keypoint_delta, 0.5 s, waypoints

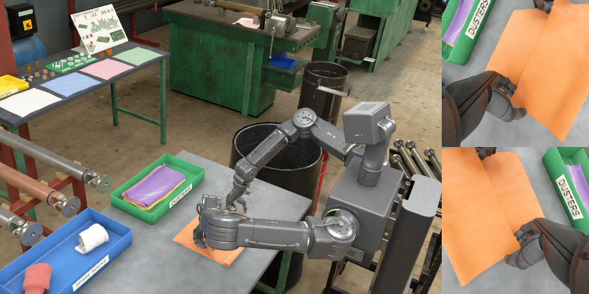R 146 1155 1365, 45 89 -4, -89 45 8, 29, tips 13 19 104, 17 61 105, 3 60 105, -10 59 102, -24 61 92. L 30 1154 1170, 24 89 -37, 49 -45 -75, 29, tips 13 -18 105, 18 -60 105, 3 -60 105, -10 -59 102, -23 -62 92. Base. Camera 2010, 3 53 85, 100 -6 0

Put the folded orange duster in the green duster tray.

R501477506479515502466507503t500500500i500501500m500500500r500502500l500501500 L495477496489516517481508528t500501500i500500500m500500500r500498500l500500500
